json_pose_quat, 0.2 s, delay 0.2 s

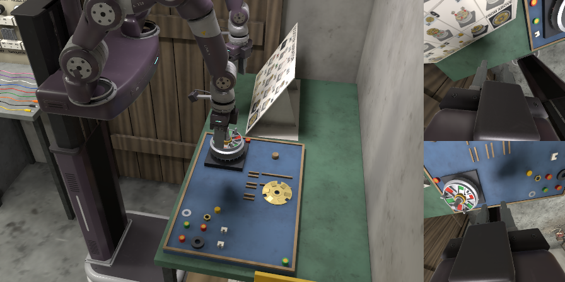R 400 -116 1040, -5 1 -100, 0 -100 -1, 28. L 388 248 1053, 0 0 -100, -57 -82 0, 32. Base. Camera 601 -1057 1849, -18 74 -65, 98 22 -2
{"right": {"position": [0.400, -0.116, 1.040], "rotation": [0.004, -1.000, -0.001, 0.025], "gripper": 0.028}, "left": {"position": [0.388, 0.248, 1.053], "rotation": [0.000, -0.955, 0.297, 0.001], "gripper": 0.032}, "base": [0.000, 0.000, 0.000]}

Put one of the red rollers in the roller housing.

{"right": {"position": [0.402, -0.231, 1.040], "rotation": [0.000, -0.998, -0.001, 0.061]}}
